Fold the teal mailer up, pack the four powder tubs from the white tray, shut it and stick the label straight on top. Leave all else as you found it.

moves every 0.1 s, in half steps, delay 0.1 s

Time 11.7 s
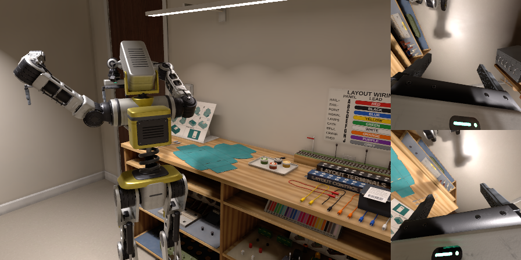C515 R388577669500600500408500461110e460534673 L316567610500600500408500461110e341524543

B510500500
B510500500
B510500500
B511500500
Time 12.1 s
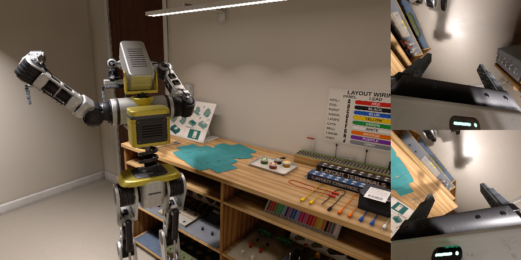C515 R387577673500600500408500461110e458534677 L314567614500600500408500461110e339524547

B511500500
B511500500
B511500500
B511500501
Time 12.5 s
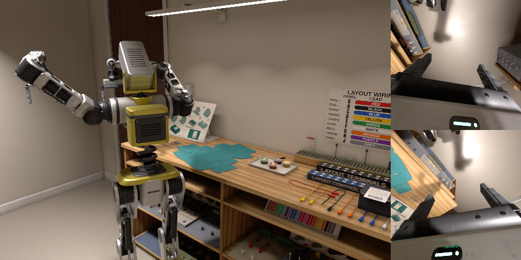C515 R385577677500600500408500461110e456534682 L312567619500600500408500461110e337524552

B510500500
B510500500
B510500500
B509500500
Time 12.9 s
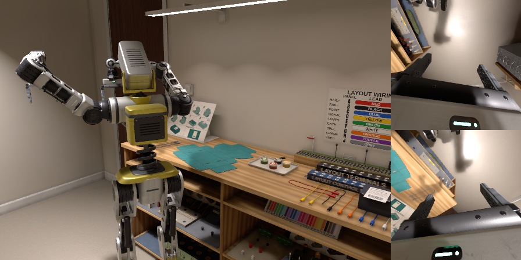C515 R383577681500600500408500460110e454534686 L310567623500600500408500461110e336524556

B509500500
B508500500
B508500500
B507500500
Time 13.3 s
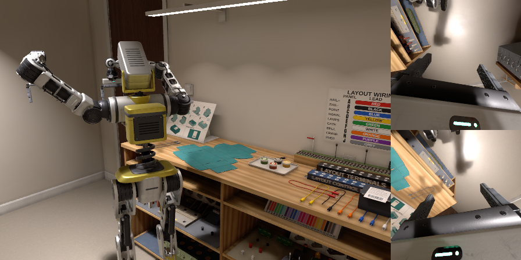C515 R381577685500600500408500460110e453534689 L309567626500600500408500461110e334524559

B506500500
B505500500
B504500500
B504500500
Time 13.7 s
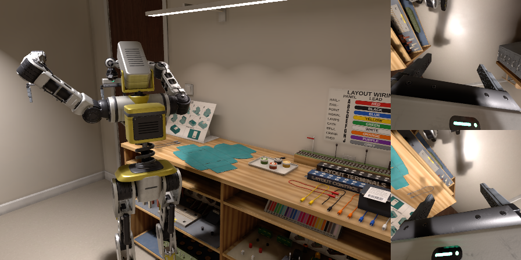C515 R380577687500600500408500460110e451534692 L308567629500600500408500461110e333524562

hold
B502500500
hold
hold
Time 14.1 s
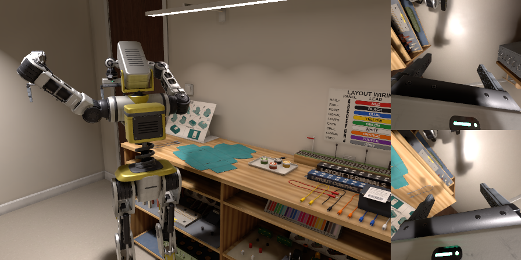C515 R380577688500600500408500460110e451534693 L307567630500600500408500461110e332524563

hold
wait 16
B500500497
B500500490
B500500481
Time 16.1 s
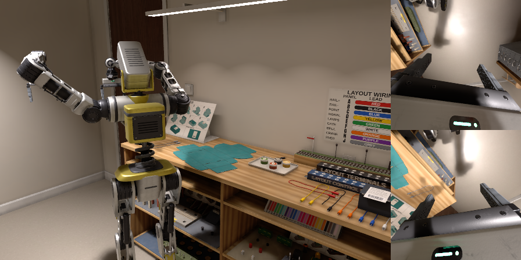C515 R380577688500600500408500461110e451534693 L307567630500600500408500461110e332524563

B500500471
R502500501 L501500503 B500500463
B500500456
B500500449
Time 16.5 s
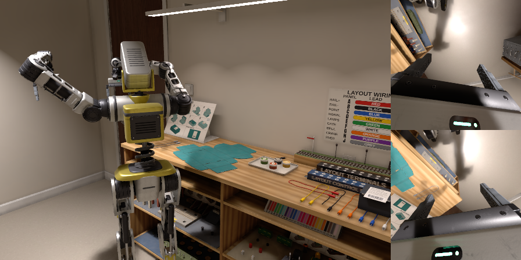C515 R389577693500600500405500470110e458534691 L310567642500600500405500470110e329524572

B500500441
R502500500 B500500435
L502500502 B500500430
B500500426
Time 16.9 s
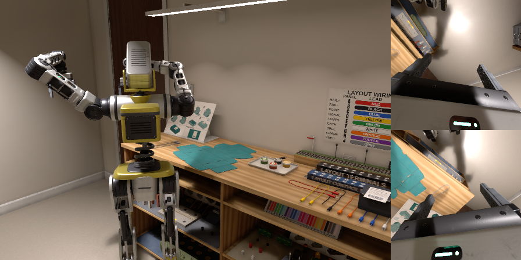C515 R408577701500600500400500490110e478534684 L321567668500600500400500490110e325524597

B500500423
B500500420
B500500418
B500500417
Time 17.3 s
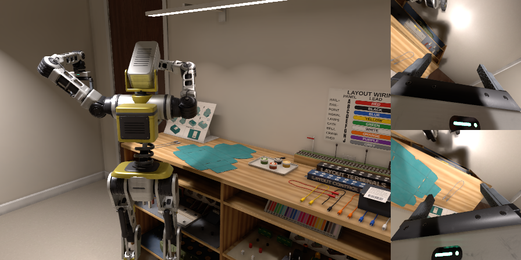C515 R429577705500600500401500511110e491534675 L337567690500600500401500511110e325524616

B500500418
B500500419
R500500500 B500500421
B500500424
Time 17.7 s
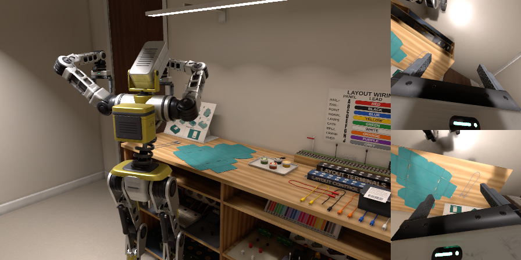C515 R457577702500600500407500538110e510534655 L364567714500600500407500538110e334524649

B500500428
B500500433
B500500438
B500500445
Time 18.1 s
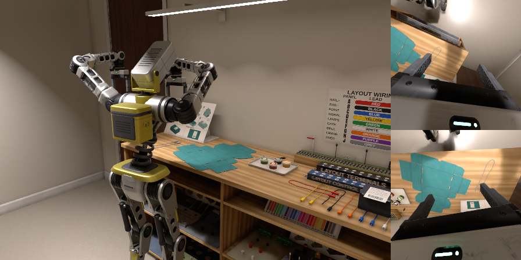C515 R477577696500600500417500556110e519534639 L388567726500600500417500556110e346524669

B500500452
L497500500 B500500460
R498500501 B500500467
B500500476
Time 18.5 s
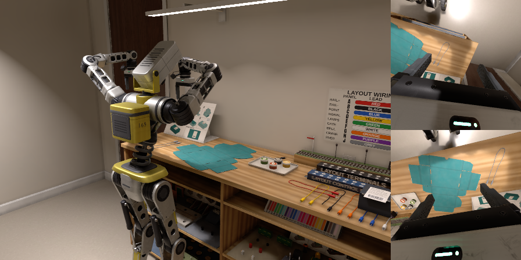C515 R488577690500600500425500566110e523534628 L404567731500600500425500566110e354524680

B500500485
R499500501 L497500500 B500500493
hold
hold
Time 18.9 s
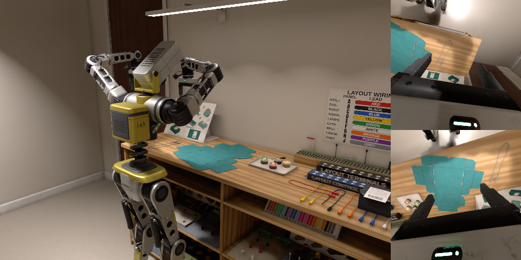C515 R490577689500600500427500568110e523534626 L407567732500600500427500568110e356524682

hold
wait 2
L497504503499498499500
L490510507499496496500
L483516511497492494500
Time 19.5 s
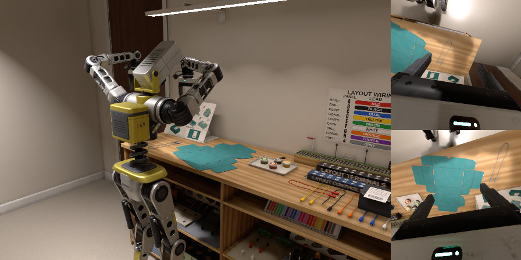C515 R490577689500600500427500568110e523534626 L406568732501600499426501567110e356524682

L477524516496488493500e477532511
L472534520493486490500e471544516
L471546522491484487500e470552517
L474558522489482488500e470560520
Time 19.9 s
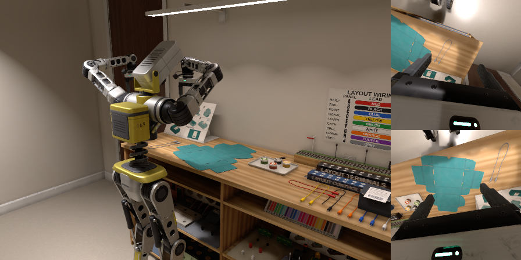C515 R490577689500600500427500568110e523534626 L400575736509599495420511559110e350534685

L481568523488482487500e474570527
L489580524485484487500e478578532
L501590521483486488500e486586538
L516596518482490489500e497584541
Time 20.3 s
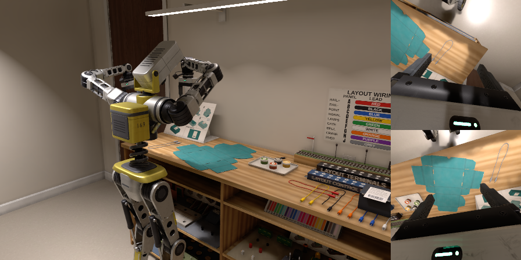C515 R490577689500600500427500568110e523534626 L398592741520597486415525547110e345551691

L535598517482494492500e511590550
L553598513483500494500e524590555
L573594511486506494500e538582555
L589586507489510494500e550576557
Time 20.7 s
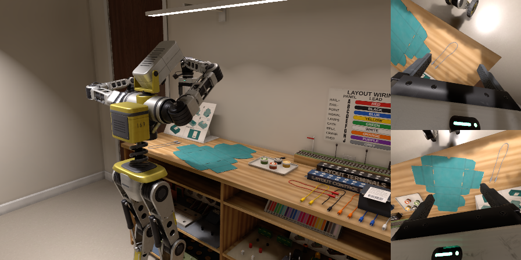C515 R490577689500600500427500568110e523534626 L409613744526593474417535543110e350569703

L602578503492514494500e563568559
L613566501496518496500e573552555
L622552498503522497500e586540554
L622540496506524500500e588526547
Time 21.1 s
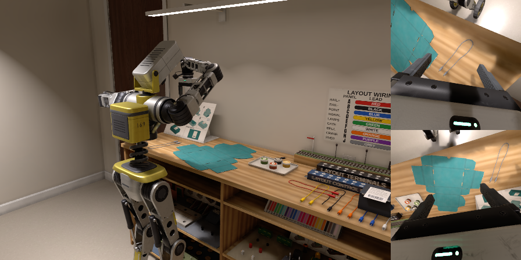C515 R490577689500600500427500568110e523534626 L433628745525591467424539552110e365582715

L618532491508524500500e591516541
L614520490513526502500e594506536
L608512487515526505500e592496529
L598506488518524505500e586488521
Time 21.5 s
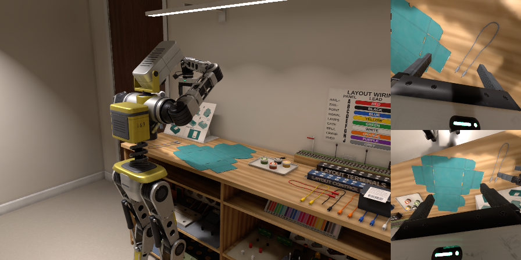C515 R490577689500600500427500568110e523534626 L458633742516594470435533568110e386583723

L587500490518520505500e580482515
L577496491518520505500e572476510
L567494492518518505500e565480505
L555492495517514503500e554482502
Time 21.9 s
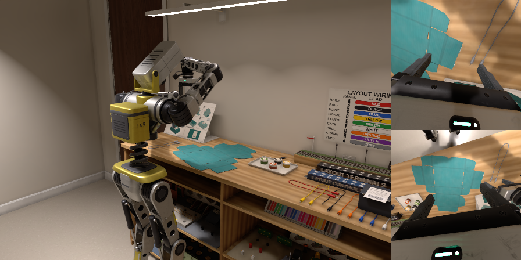C515 R490577689500600500427500568110e523534626 L475632741509598482445520581110e402579725

L543492496514512503500e544480500
L531490498513510502500e533482500
L523494498510506502500e524488499
L513498499
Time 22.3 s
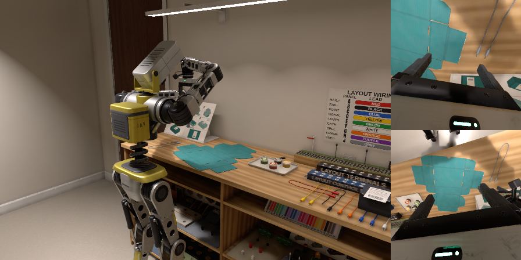C515 R490577689500600500427500568110e523534626 L482631740505599490451511586110e410576725

hold
hold
hold
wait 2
R493502501501502504500
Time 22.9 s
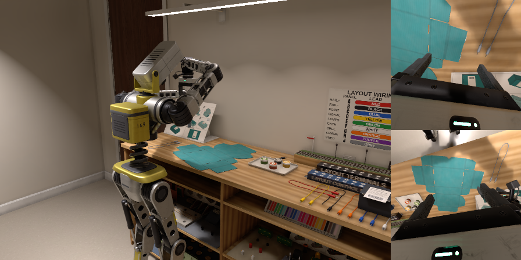C515 R490577689500600500427500568110e523534626 L483630740505599491451511586110e410575725

R486504502502506511500
R477504505502510517500
R467504506503514524500
R457502507503518533500e517510495
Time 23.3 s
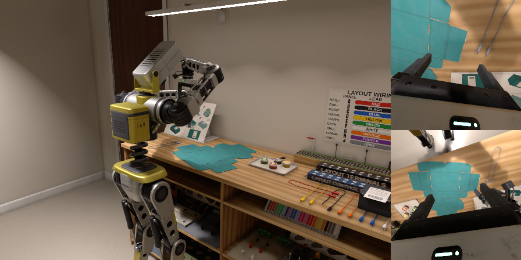C515 R485578690488599503432490573110e525536626 L483630740505599491451511586110e410575725

R450500508501524540500e520512492
R444492511500530547500e524520494
R437482512498534554500e529528492 L500500500
R437470512494538561500e531530490
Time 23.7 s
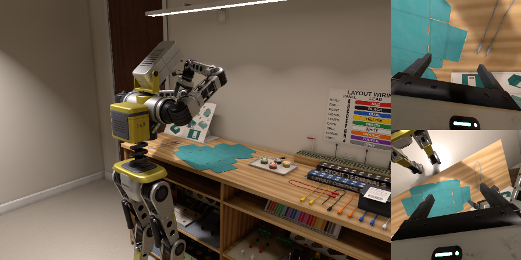C515 R473576692457590509456471585110e530540624 L483631740505599491451511586110e410575725

R439458513486542567500e533534488
R446442518481548573500e534536487
R457428521473550580500e537542484
R474414525466552587500e539546480
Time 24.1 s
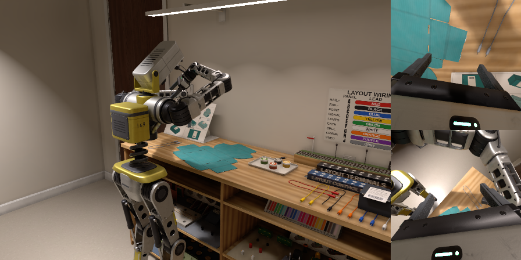C515 R462566695425563518498471596110e535545623 L483630740505599491451511586110e410575725

R495406530456552593500e538548479
R519402535446552597500
R545406540439548601500
R575414545436546607500
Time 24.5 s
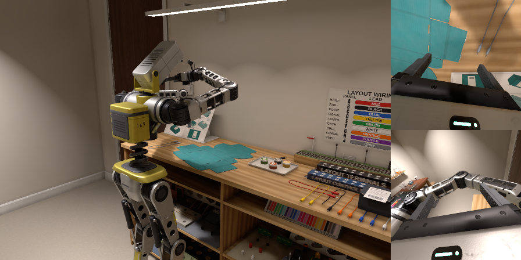C515 R465544703409507542542530586110e545557617 L483630740505599491451511586110e410575725

R603432549428542611500
R624456548424538615500
R640486544424534618500
R649518539424532621500
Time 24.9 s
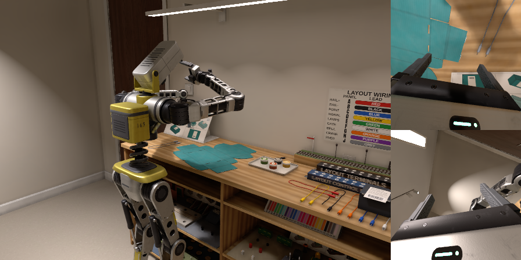C515 R490534713438472573505592540110e551569609 L483630740505599491451511586110e410575725

R652552531424530621500
R648582518425530622500
R636610502427530621500e514550451
R618634486429530618500e512542451
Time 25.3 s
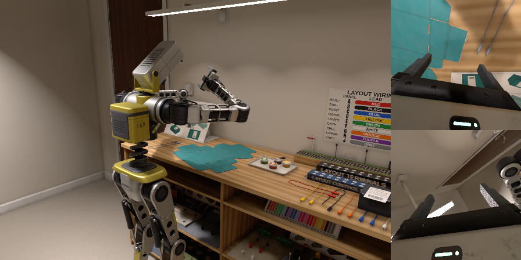C515 R521551717480485597428570496110e555580599 L483630740505599491451511586110e410575725

R600646467431534611500
R584654446432538594500
R572652425432540577500
R557648406434542567500e508502441
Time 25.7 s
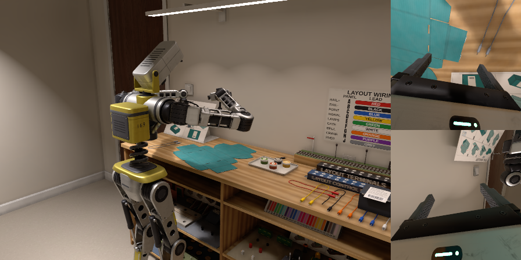C515 R540583706504530595400502503110e557587587 L483630740505599491451511586110e410575725

R542638392437542562500
R528626384439542555500
R515612379440540547500
R506594377443540542500
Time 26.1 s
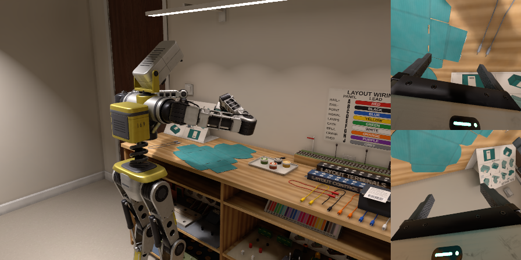C515 R547610681508571569413471540110e558587574 L483630740505599491451511586110e410575725

R497578377448538535500
R493564381451534529500
R490552389455530525500
R486540400460526521500
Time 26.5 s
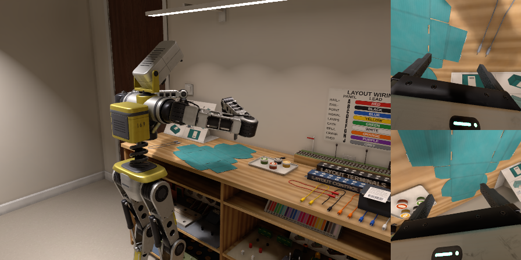C515 R546625655503593538435473571110e557586565 L483630740505599491451511586110e410575725

R486528412464522517500
R488520426468518513500
R491514440474514510500
R492508456481510506500
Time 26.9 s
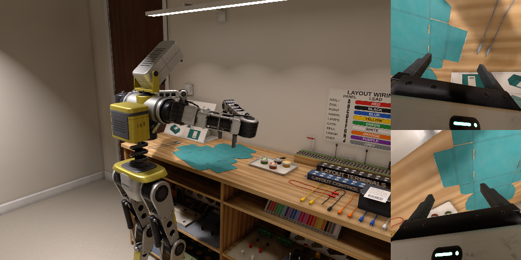C515 R543629640497598517447484583110e557585561 L483630740505599491451511586110e410575725

R494504470487506504500
R498502486
R500500494497500500500
R500500500
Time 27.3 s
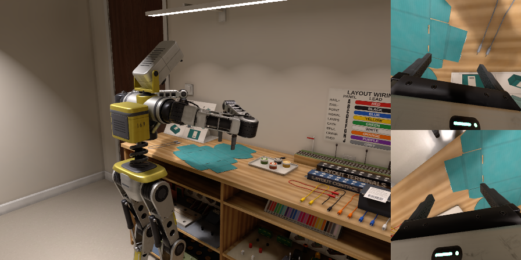C515 R542630634495599509451490587110e556585559 L483630740505599491451511586110e410575725

R500500503500500500500
R501500501
hold
R500500500500500500460 L500500500500500500460
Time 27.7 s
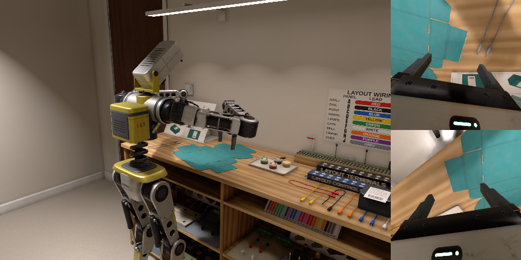C515 R542630634495599509451490587110e556585559 L483630740505599491451511586110e410575725

R500520500500500500460 L500520500500502500460
R500548500500500500460 L499548499500502500460
R500546500500500500474 L499546499501500501470
R500522500 L500520500
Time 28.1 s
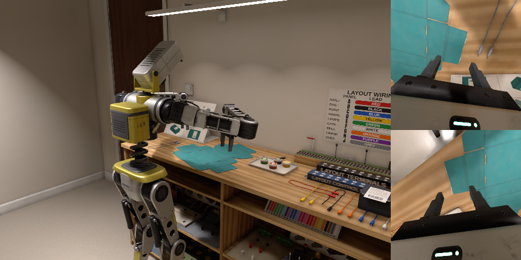C515 R542637634495599509451490587047e556586558 L482637740505599491452511587053e410577725

L500502500
hold
hold
hold
R497532506497500500511 L503534494500500500511
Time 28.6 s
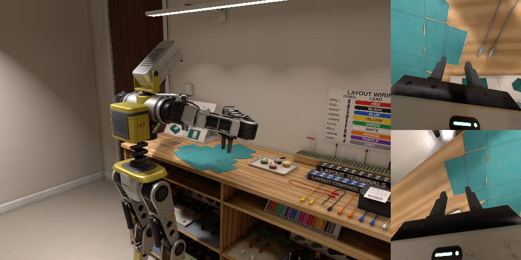C515 R542638634495599509451490587044e556587558 L482638740505600491451510587044e411578725

R495566510496500498521 L507566490503500500521
R495582513496500498500 L509582489504500502500
R495578513497500497511 L509578489504500502511
R494578511497500497500 L508578488504500502500
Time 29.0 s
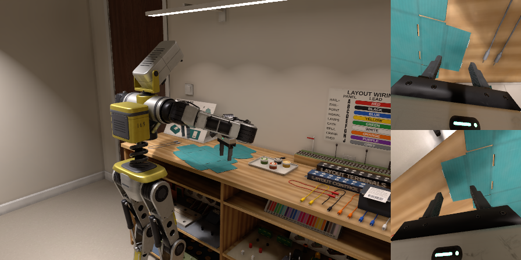C515 R541653637496600506451493587076e555594562 L484653737504600493451508587076e413585724

R495574513496500498500 L507574490504500502500e520526492
R497552508 L506552492
R500528503 L501528499
R500512500 L500514500
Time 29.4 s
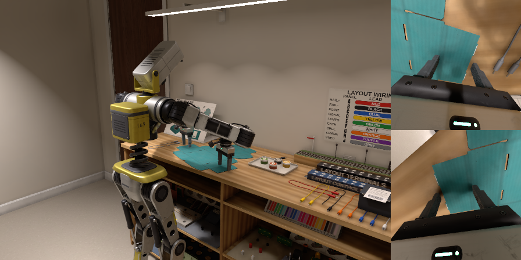C515 R540665639497600504451495587076e554599566 L485664736503600495451506587076e416589723

R500510500 L500510500
hold
hold
R498504507 L504504496
